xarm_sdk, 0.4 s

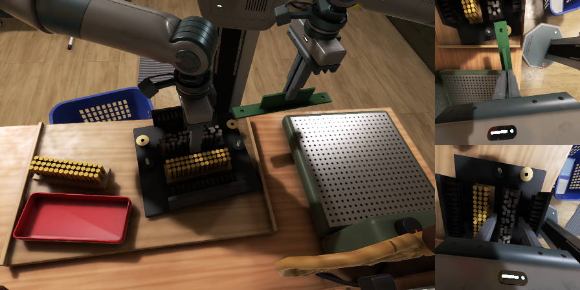R 543 -115 73, 0 0 -100, -95 -31 0, 60. L 454 114 162, 0 0 -100, -95 -31 0, 5. Base. Camera 886 -91 590, -53 7 -85, -3 99 10
right.set_servo_cartesian([542.6, -115.0, 72.5, -180.0, -0.1, -71.9])
right.set_gripper_position(397)
left.set_servo_cartesian([454.4, 113.5, 162.0, -179.9, 0.1, -72.0])
left.set_gripper_position(36)
base.move(0.0, 0.0, 0.0)

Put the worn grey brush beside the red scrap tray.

right.set_servo_cartesian([542.7, -115.0, 51.7, -179.8, 0.0, -71.9])
left.set_servo_cartesian([454.0, 113.3, 163.3, -179.9, 0.1, -72.0])
left.set_gripper_position(0)
